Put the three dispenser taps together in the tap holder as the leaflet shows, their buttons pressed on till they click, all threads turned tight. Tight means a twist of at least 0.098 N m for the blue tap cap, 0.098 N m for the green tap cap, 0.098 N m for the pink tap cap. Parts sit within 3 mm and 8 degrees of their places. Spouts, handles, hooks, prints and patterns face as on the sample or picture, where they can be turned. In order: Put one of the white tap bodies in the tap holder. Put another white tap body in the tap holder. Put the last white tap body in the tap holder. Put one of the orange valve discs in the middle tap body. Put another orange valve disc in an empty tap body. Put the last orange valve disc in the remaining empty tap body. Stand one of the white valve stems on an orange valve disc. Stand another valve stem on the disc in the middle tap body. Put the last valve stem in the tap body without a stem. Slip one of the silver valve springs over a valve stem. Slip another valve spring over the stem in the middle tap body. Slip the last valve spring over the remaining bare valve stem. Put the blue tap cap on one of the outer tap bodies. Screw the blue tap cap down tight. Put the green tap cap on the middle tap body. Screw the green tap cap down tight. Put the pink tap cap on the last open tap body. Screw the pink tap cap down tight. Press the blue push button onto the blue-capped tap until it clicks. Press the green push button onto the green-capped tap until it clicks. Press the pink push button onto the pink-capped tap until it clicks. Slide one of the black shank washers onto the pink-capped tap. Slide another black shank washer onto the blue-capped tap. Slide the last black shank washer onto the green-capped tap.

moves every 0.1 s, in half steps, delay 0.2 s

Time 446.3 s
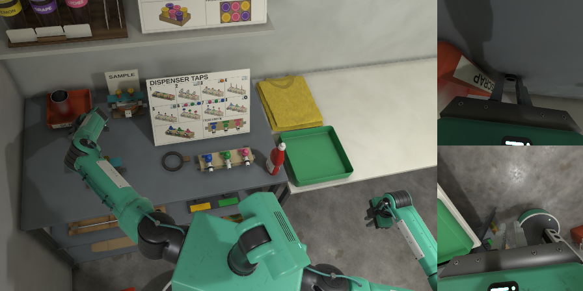C558 R683817371500600500501500400017e700755279 L362855479429571502497500400025e412765400

L500496498
L500486498
L502472498502500500500
L513450493510496497500
L529432489519490494500
L552426482523486490500
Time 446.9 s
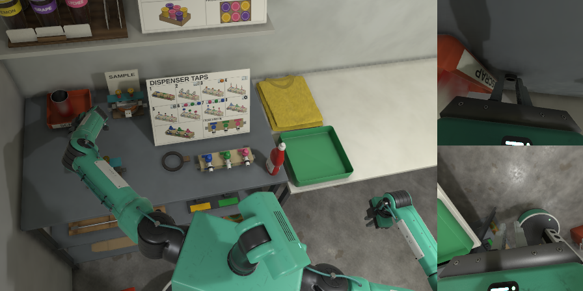C558 R683818371500600500501500400017e700755279 L363850479430571503498503400025e408761398

L575430478525484489500
L589438474527484489500
L596448472527484489500
L600458471527482489500
L602462471528482487500
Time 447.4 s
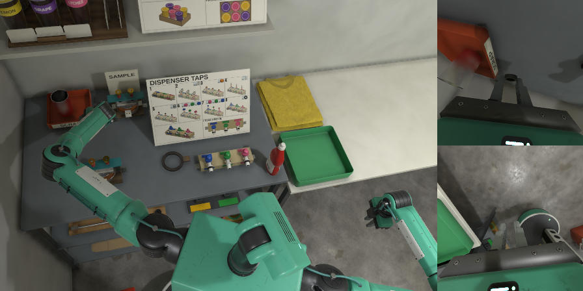C558 R683818371500600500501500400017e700755279 L382833473436576512513526404025e397753384

L604468469528482487500
L606474469526482485500
L608478470526480485500
Re500504504 L608480470526480485500e505492509
L608482468526482485500e509492513
